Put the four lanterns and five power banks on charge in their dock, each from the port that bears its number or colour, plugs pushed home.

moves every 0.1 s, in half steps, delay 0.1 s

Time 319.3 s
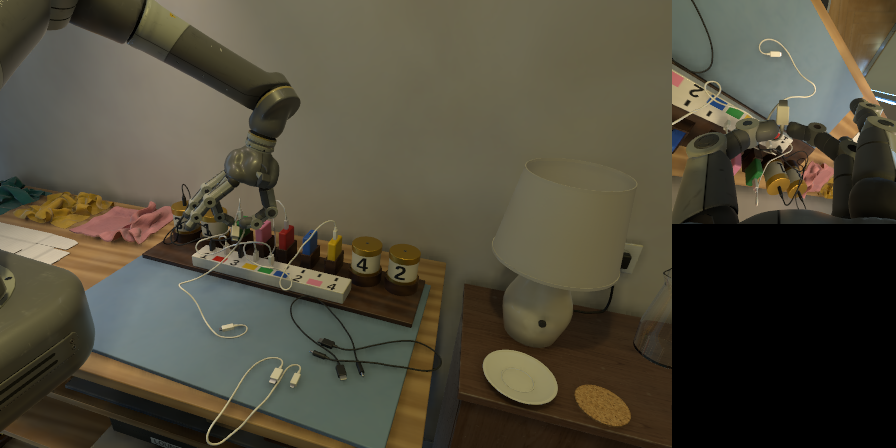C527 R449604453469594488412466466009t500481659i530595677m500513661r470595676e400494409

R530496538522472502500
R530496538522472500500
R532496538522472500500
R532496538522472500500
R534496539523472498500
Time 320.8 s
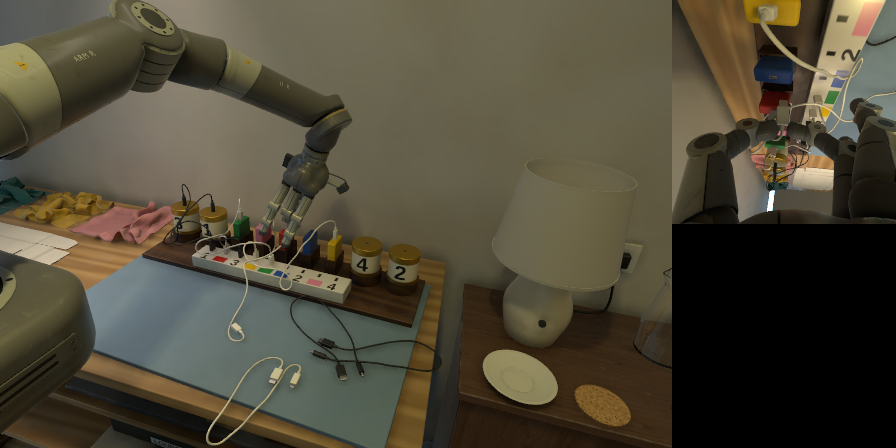C527 R477618488470594518465507406009t500481659i530595677m500513661r470595676e428514414

R500526498e495522505
R503518496t500509495i500499500m500486492
R509514497t500506497m500490495r500499500
R515510495t500505497m500492495
R516504493
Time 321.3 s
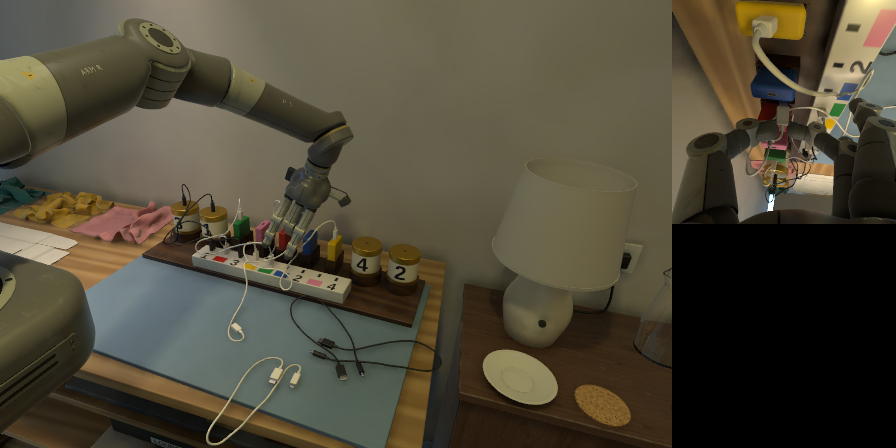C527 R478624488470593520465509407009t500481659i530594677m500513661r470594676e430520415

R516500493
R513498494r500501500
R511498496
hold
R500498498
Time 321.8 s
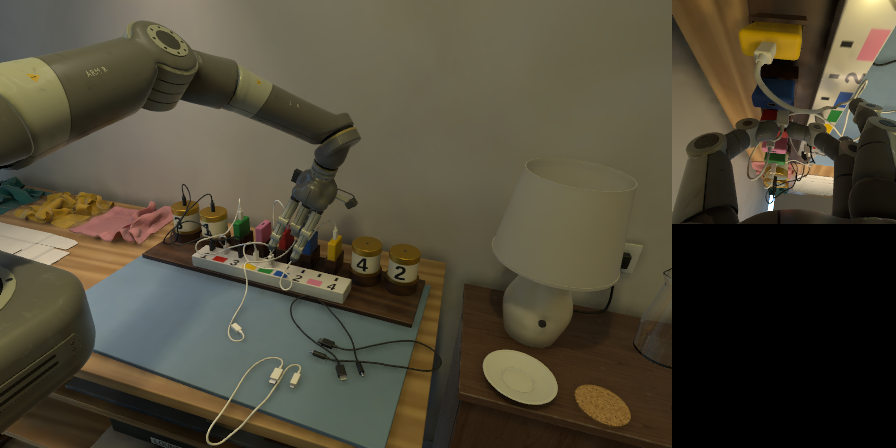C527 R482624487470593520465509407009t500481659i530594677m500513660r470595676e432521415

R490496488500500498500
R478494474502500498500
R467494459507500497500
R463496447509500496500
R460502442511500496500
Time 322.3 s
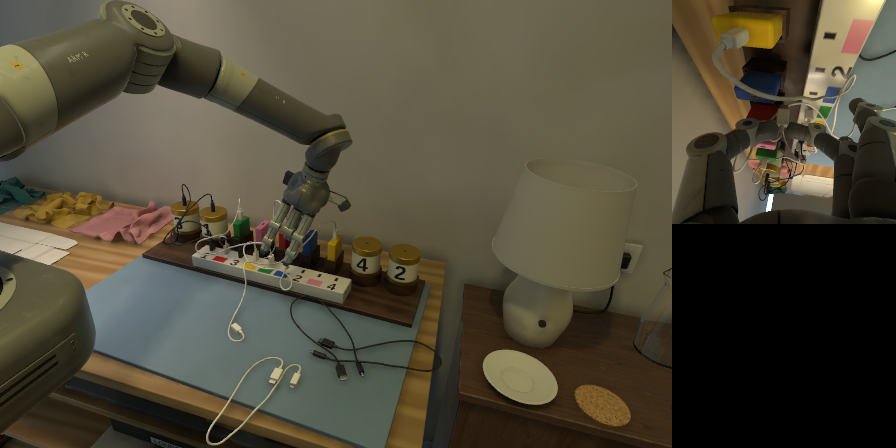C527 R477623480472593523465513407009t500481659i530594677m500513660r470595676e425515415

R463510445509498496500
R476528463505498497500t500506497i500501500m500492496
R488542486502500500500
R496542497
R502528502
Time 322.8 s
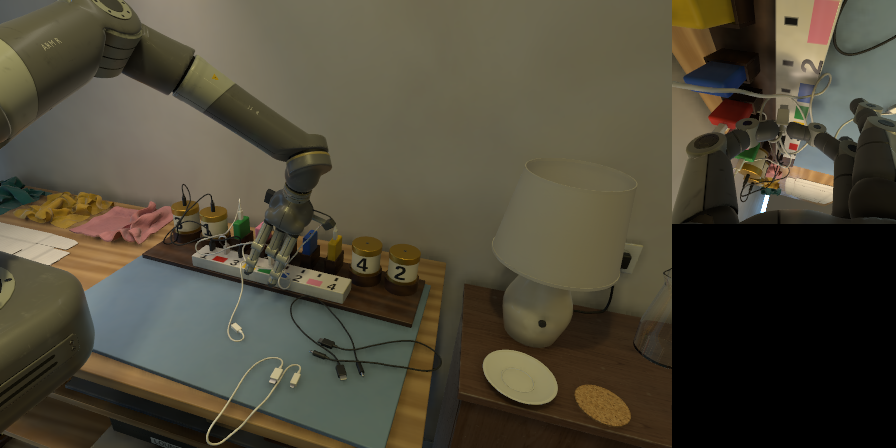C527 R470630470474592529466520408009t500481659i530595676m500513660r470595676e414510415

R502512500
hold
R500500500
hold
Rt500507496i500500499m500491495r500501500
Rt500508495m500488494
hold
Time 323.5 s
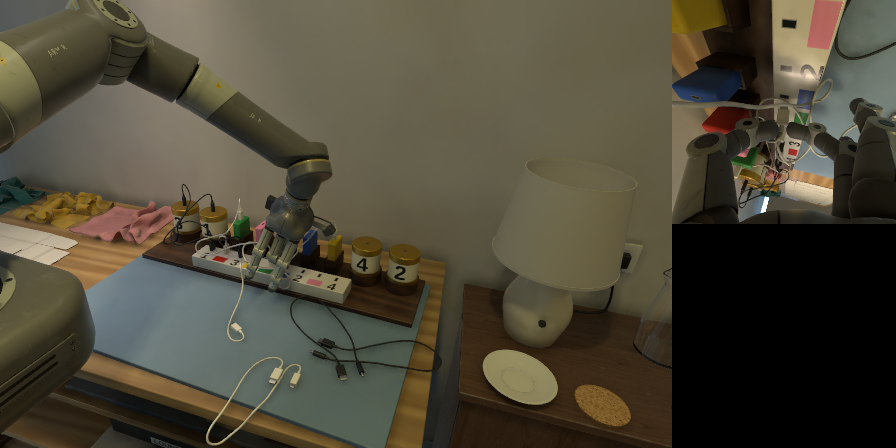C527 R470632470474592529466520408009t500481659i530594676m500513660r470595676e415512415

Rr500499500
Rt500509495
Ri500500501
hold
hold
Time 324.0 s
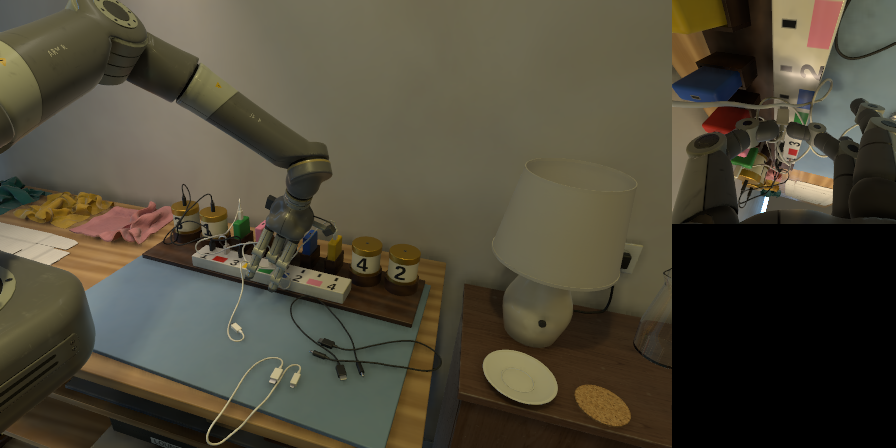C527 R470632470474592529466520408009t500481659i530595676m500513661r470594676e415512415

R507502497504500503500
R515504497505498505500
R519506495505498507500
R517506497505498507500
R506506499
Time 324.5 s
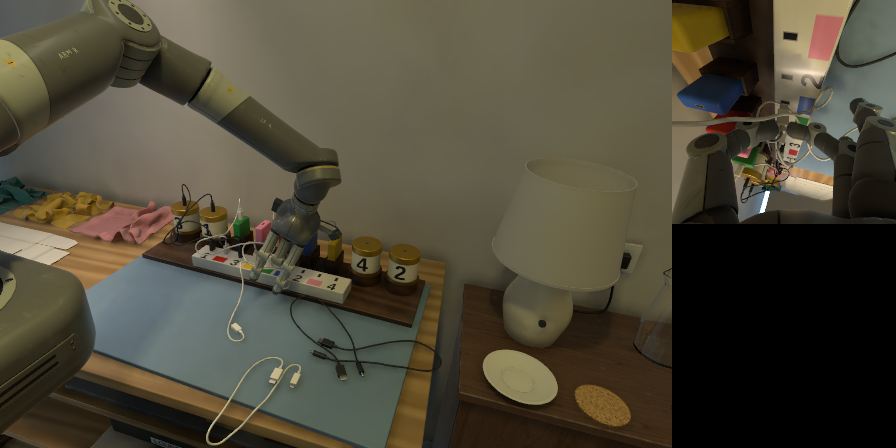C527 R473633470470590532466521408009t500481659i530595677m500513661r470595676e420513415

R498506500
hold
hold
hold
hold
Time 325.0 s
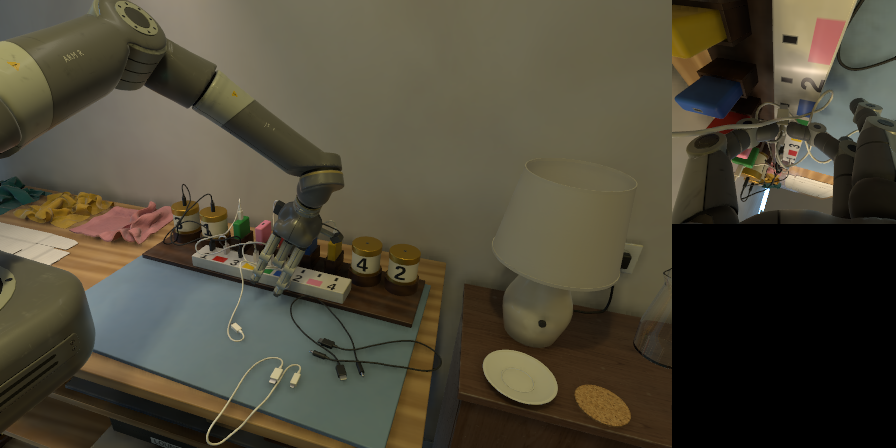C527 R473634470469589533466522408009t500481659i530595677m500513661r470595676e422514415

hold
R498502502e495510503
R498504502
R496504501
R498502502
R498504500
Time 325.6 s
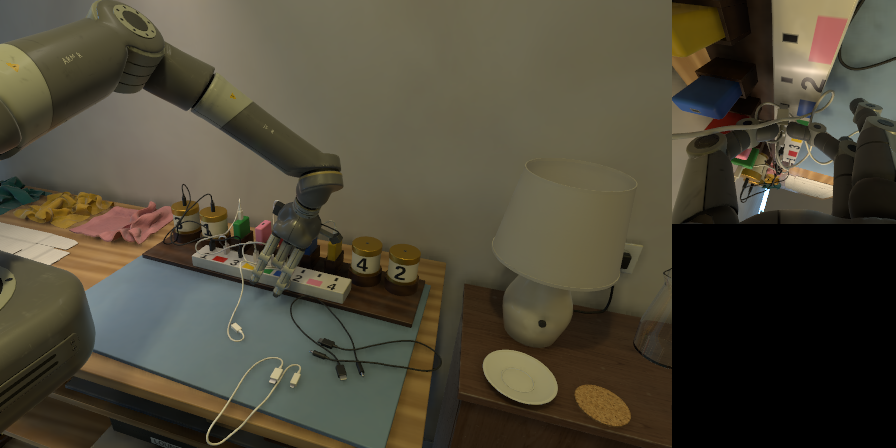C527 R473635470469590532466522408009t500481659i530595677m500513661r470595676e421515416

R498504498
hold
Rt500510494m500485491
R500502498t500511493m500483489
Rt500513493m500480488
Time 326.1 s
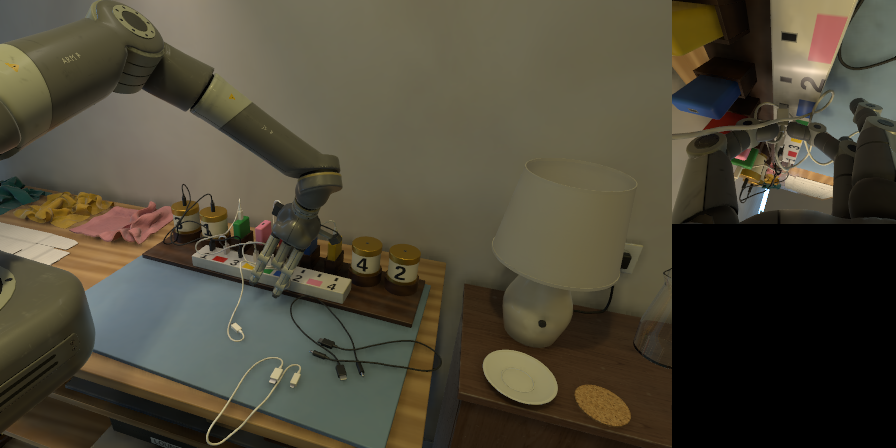C527 R473635470469589533466522408009t500481659i530595677m500513661r470595676e420515416

Rt500515491m500477485
R500502498498500502500t500516490m500475483
R500500498
R500502498498500502500
R498504498498500500500
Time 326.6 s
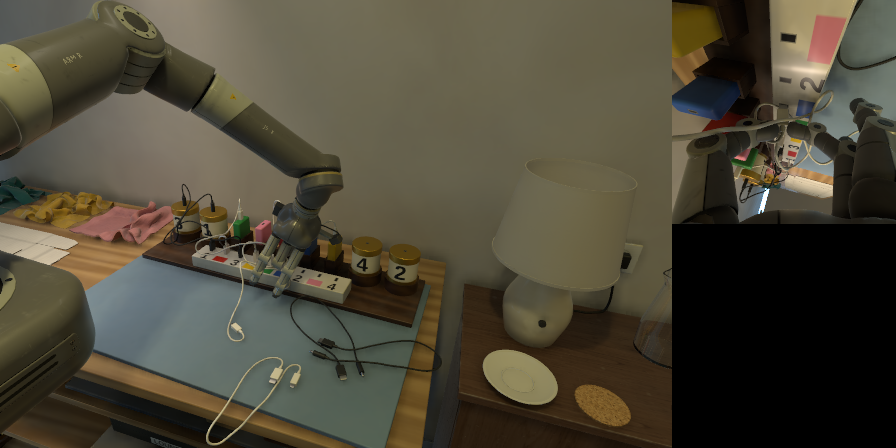C527 R473635470469590532466521408009t500481659i530595677m500513661r470595676e421515416

R498504498494504489500
R500506498492506476500
R500506502489506470500
R500504502486508467500
R504506501486510465500
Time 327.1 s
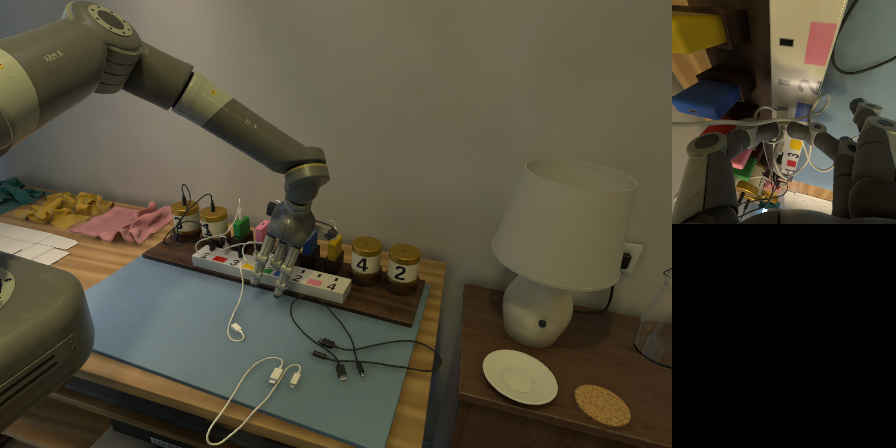C527 R473636469483595528466521408009t500481659i530595677m500514661r470595676e410516416

R504506501488508467500
R501504504491504480500
R499506504
R501506504
hold
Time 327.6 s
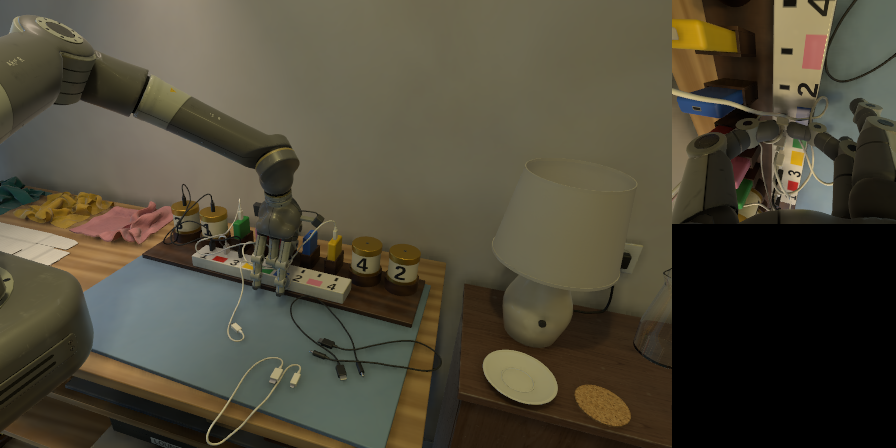C527 R473636470505598520466520408009t500481659i530595677m500514661r470595676e394520415

hold
R502510502t500519488i500500499m500471481r500501500
R502516502t500524483m500465473
R500520502500500498500m500464472
R500522500t500525483r500499500
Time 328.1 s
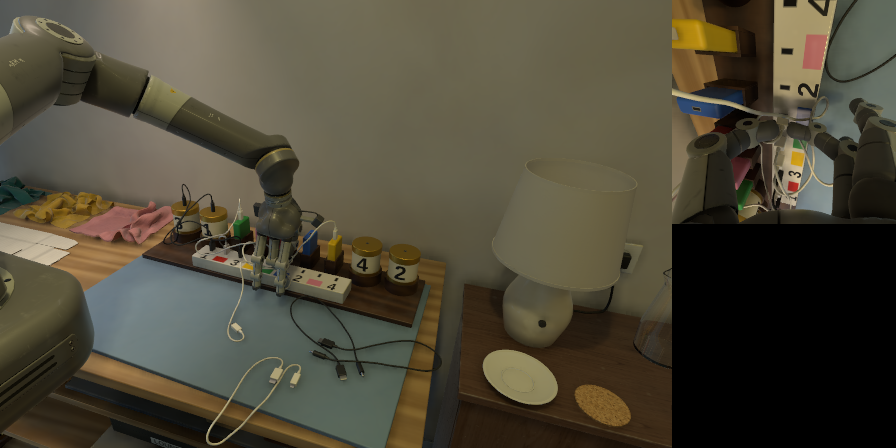C527 R474637470505598520466520408009t500481659i530594676m500514661r470596676e394521415

R500524500502500500500
R500526500
R500528500
R499528504
R495526503
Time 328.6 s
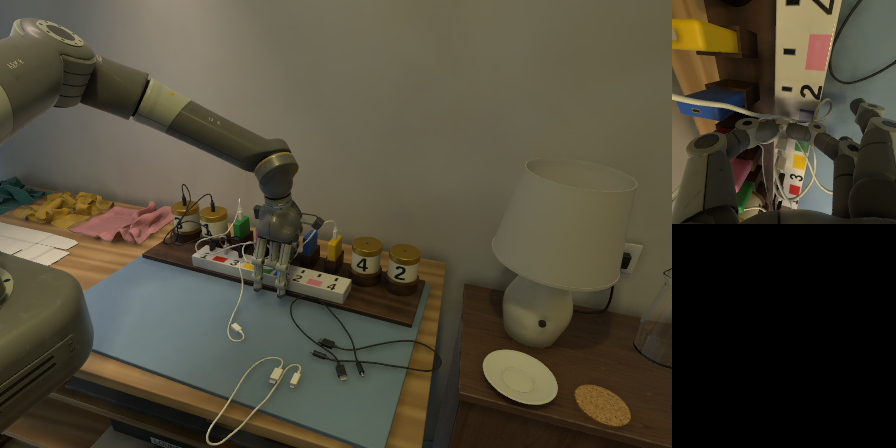C527 R474638470506597522466523409009t500481660i530595676m500513659r470594676e394522415

R493528503
hold
R498528502
R502528500
R506530499
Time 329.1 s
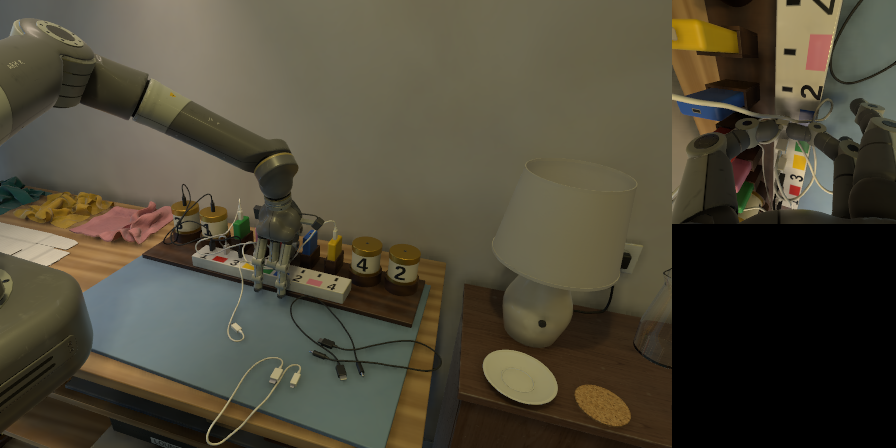C527 R474638471506597522466523409009t500481660i530595676m500513659r470594676e394522415

hold
hold
R502522498t500523484i500503499m500468478r500503499
R502514498t500513491i500514493m500483490r500514493
R502508500t500501497i500519490m500501499r500519489
